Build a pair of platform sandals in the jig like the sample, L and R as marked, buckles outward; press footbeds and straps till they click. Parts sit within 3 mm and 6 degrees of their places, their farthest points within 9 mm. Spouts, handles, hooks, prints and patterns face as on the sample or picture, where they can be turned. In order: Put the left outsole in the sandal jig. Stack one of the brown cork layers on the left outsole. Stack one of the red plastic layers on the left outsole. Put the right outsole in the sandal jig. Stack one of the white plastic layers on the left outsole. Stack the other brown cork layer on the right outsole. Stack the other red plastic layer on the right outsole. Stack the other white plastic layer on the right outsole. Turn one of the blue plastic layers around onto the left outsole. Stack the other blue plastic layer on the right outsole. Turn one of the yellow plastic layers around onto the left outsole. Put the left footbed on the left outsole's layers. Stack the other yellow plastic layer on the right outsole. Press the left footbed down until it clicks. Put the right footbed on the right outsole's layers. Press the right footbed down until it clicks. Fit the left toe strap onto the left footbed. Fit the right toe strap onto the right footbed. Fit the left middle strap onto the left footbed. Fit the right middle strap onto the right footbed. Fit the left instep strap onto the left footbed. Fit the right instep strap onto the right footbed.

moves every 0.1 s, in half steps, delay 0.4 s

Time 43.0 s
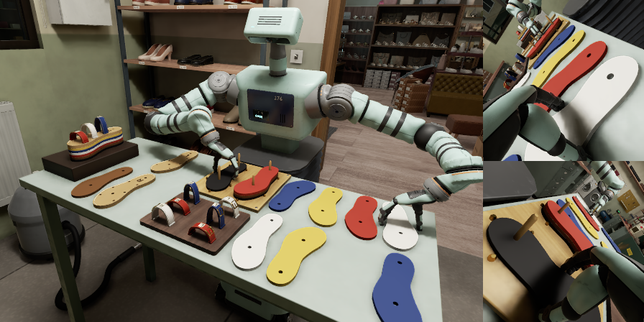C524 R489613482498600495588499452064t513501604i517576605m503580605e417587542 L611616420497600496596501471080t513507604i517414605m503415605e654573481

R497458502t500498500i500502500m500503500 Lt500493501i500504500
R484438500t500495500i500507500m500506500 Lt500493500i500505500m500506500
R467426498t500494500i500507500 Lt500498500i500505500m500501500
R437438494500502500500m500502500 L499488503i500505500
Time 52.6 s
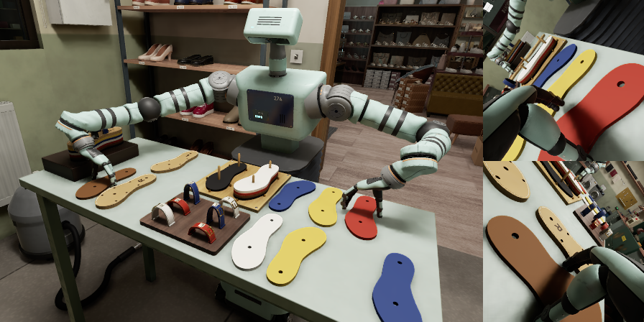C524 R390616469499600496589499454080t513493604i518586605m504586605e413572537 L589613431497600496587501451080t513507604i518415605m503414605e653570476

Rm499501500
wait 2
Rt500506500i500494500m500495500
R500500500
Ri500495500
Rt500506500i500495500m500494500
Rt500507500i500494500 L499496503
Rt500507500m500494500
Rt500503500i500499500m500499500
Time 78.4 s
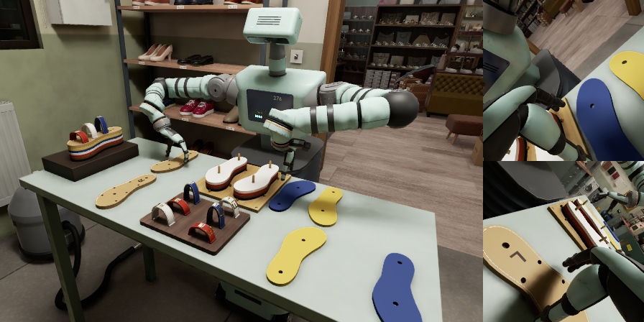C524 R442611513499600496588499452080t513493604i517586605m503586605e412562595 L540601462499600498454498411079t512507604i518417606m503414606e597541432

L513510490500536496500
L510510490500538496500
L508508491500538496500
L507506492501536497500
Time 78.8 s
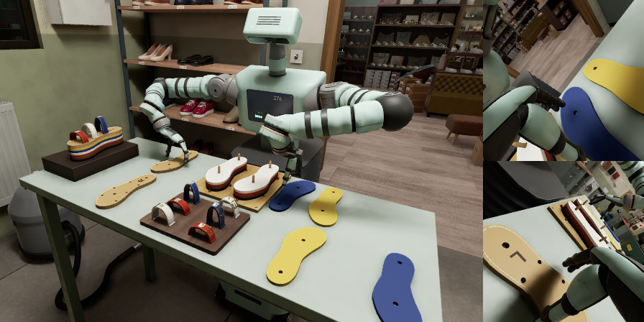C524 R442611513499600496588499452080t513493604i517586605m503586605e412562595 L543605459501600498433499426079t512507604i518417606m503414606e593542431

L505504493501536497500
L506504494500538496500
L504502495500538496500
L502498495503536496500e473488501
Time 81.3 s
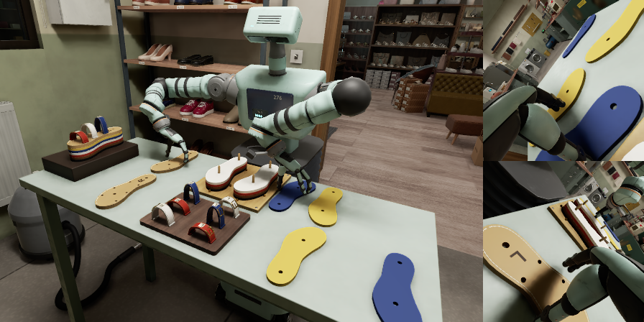C524 R442611513499600496588499452080t513493604i517586605m503586605e412562596 L542609453515599496420515558079t512507604i518417606m503414606e568534433

L510504497
L517500493
L521500488t501498501
L522498490501500502500t501497501
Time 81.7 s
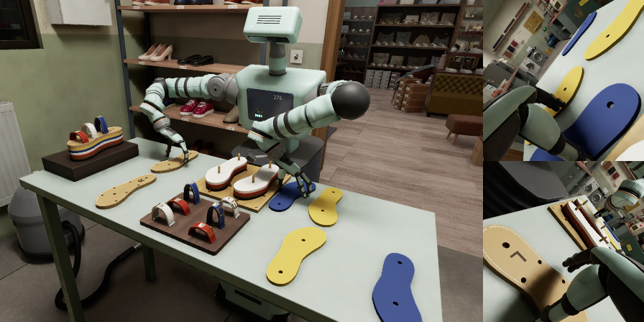C524 R442611513499600496588499452080t513493604i517586605m503586605e412562595 L542613452515599496418515556080t512508604i518417606m503414606e568537433

L517492509504494507500
L512488530507488512500t501496501
L508494539508486514500t500499500
L507500537508486514500t500501500
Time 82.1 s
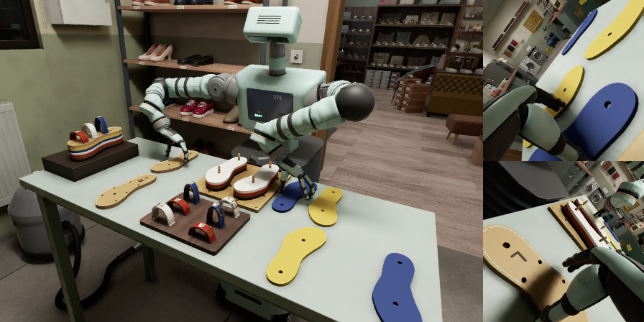C524 R442611513499600496588499452080t513493604i517586605m503586605e412562595 L546613450514599496418514556081t512509604i518417606m503414606e573537432

L506502522507492508500
L504500507504498503500
hold
hold
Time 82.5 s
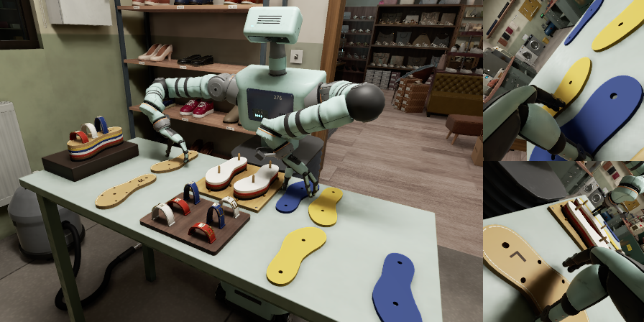C524 R442611513499600496588499452080t513493604i517586605m503586605e412562596 L547612457506600502413504549077t513505605i518417606m503414606e577538431

L505498504500506500500
L507500508500510500500
L504508507500508500500
L502514503
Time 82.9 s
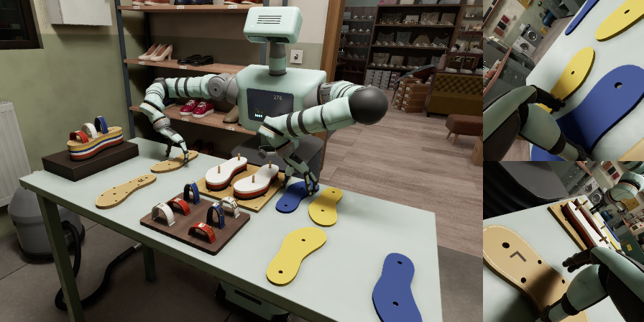C524 R442611513499600496588499452080t513493604i517586605m503586605e412562595 L547613459503600504412501547079t513507604i518417606m503414606e578538431

L503514501
L503510501
L503504501
hold
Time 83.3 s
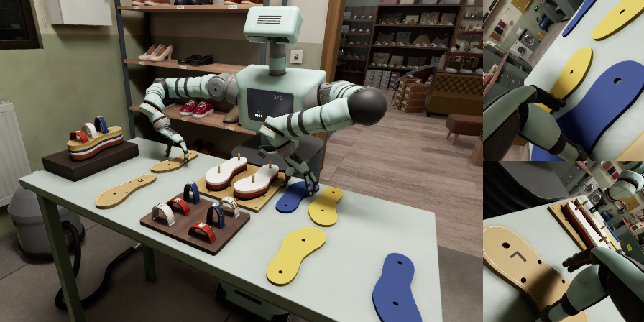C524 R442611513499600496588499452080t513493604i517586605m503586605e412562595 L548614460503600504415501552079t513507604i518417606m503414606e577540431

Li500497499
Li500496499
Lt500497500i500498499m500503500
L503502501t500495500i500501499m500505500
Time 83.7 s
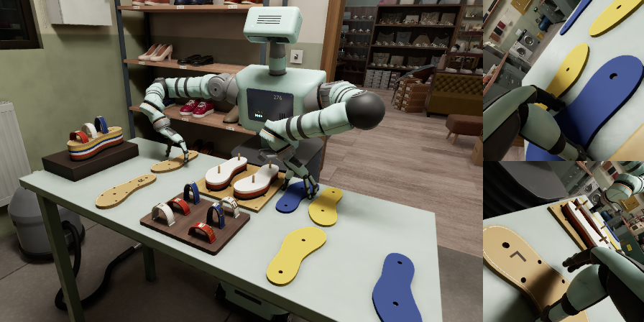C524 R442611513499600496588499452080t513493604i517586605m503586605e412562595 L548616460504600504415501552079t513507604i518417606m503414605e577542431

Lt500495500i500504500
Lt500495500i500505500m500506500
Lt500494500i500505500m500506500
Lt500493500i500505500m500506500
Lt500493500i500506500m500506500
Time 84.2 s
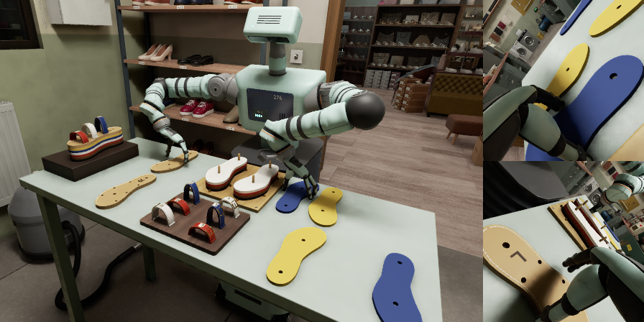C524 R442611513499600496588499452080t513493604i517586605m503586605e412562595 L548616459504600504415501552077t513505604i517416605m503414605e577542431

Lt500498500i500506500m500501500
L503500501i500506500
L503488501i500507501m500501501
L503474501500498500500t500494501i500503501m500502501
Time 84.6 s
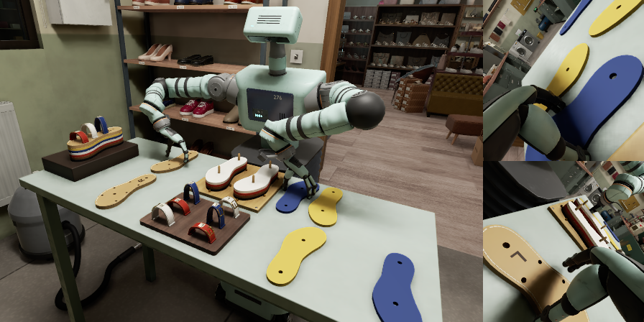C524 R442611513499600496588499452080t513493604i517586605m503586605e412562595 L548616460503600504415501552068t513501604i517421605m503419605e577542431

L503474501498490501500t500489501i500504501m500504501
L505480502498480501500t501484501i500507500m500505500
L507482501501470502500i500508500
L507484501501464502500i500509500
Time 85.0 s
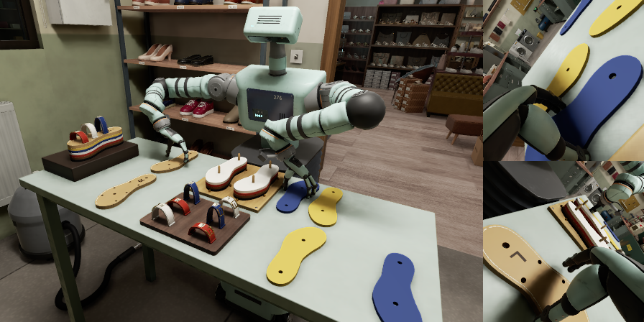C524 R442611513499600496588499452080t513493604i517586605m503586605e412562595 L548614459503600504414501552067t513501604i518424605m503419605e577539431

L507484501500464500500t500487500
L507484501500464500500i500508500
L507486501501464502500
L509488500501464502500
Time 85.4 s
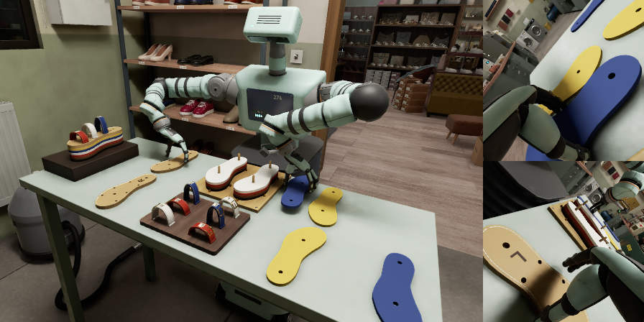C524 R442611513499600496588499452080t513493604i517586605m503586605e412562595 L549610460502600504407500536065t513499605i518424605m503419605e580535432

L510490501500464500500
L508490502500464500500
L508490502500464500500
L510490501500464500500
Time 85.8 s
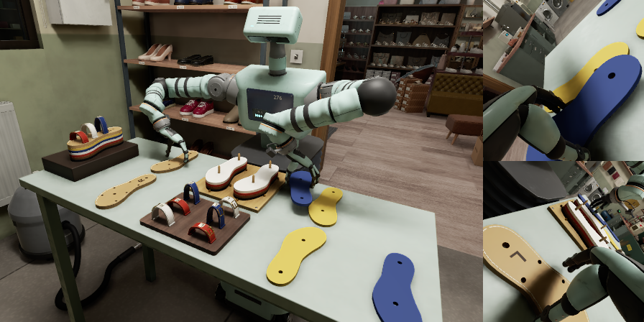C524 R442611513499600496588499452080t513493604i517586605m503586605e412562595 L550607459499600505400499505065t513499604i518424605m503420605e584532432

L510490501501462502500
L510490501501462502500
L510490501500464500500
L508490502500464500500
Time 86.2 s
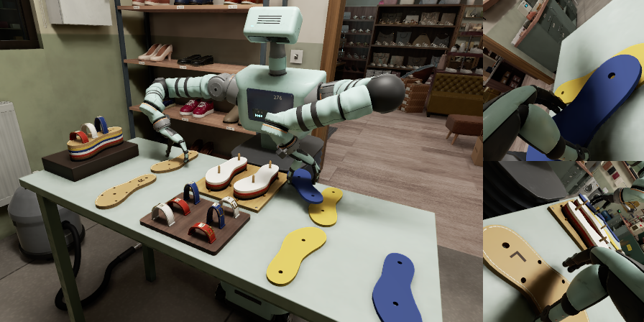C524 R442611513499600496588499452080t513493604i517586605m503586605e412562595 L551606460498600504402499480065t513499604i518424605m503420605e589531433

L508490502501464502500
L508490502501464502500
L506490503501464502500
L506490503500464500500
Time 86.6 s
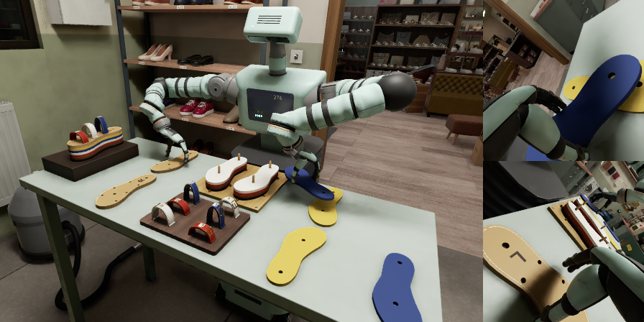C524 R442611513499600496588499452080t513493604i517586605m503586605e412562596 L553604460496600504414499450065t513499604i518424605m503420605e596530434

L506490503500464500500
L505490504501464502500
L502490503503464501500
L500490504503464501500
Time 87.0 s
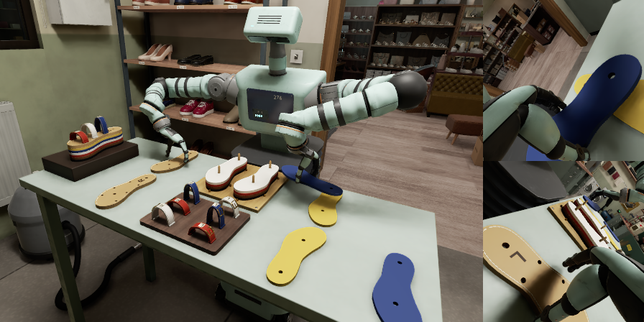C524 R442611513499600496588499452080t513493604i517586605m503586605e412562595 L554602460495600503429498430065t513499604i518424605m503420605e604529436

L497490504500464500500
L496490505500464500500
L494490506501464502500
L491492505503464501500
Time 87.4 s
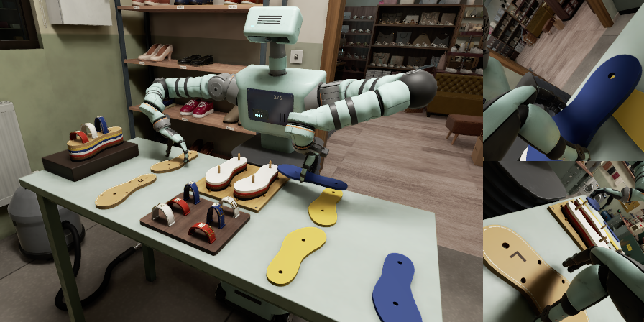C524 R442611513499600496588499452080t513493604i517586605m503586605e412562595 L554600461493600502454499411065t513499604i518424605m503420605e610529438

L489492504502464499500
L487490505500462500500
L485490506501462502500
L481492506501464502500e508494507
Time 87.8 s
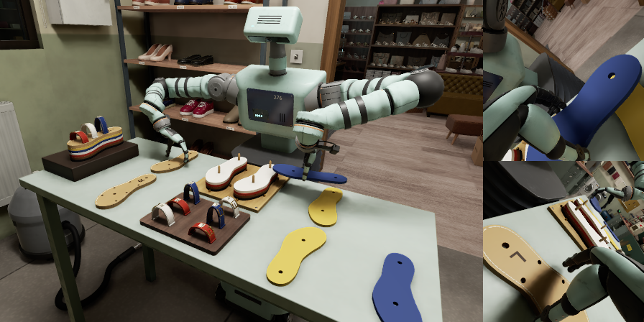C524 R442611513499600496588499452080t513493604i517586605m503586605e412562595 L553599461493600501477499403065t513499604i518424605m503420605e615529441

L478492506500464500500
L475492505502464499500
L472492507503464501500
L470492508501464502500
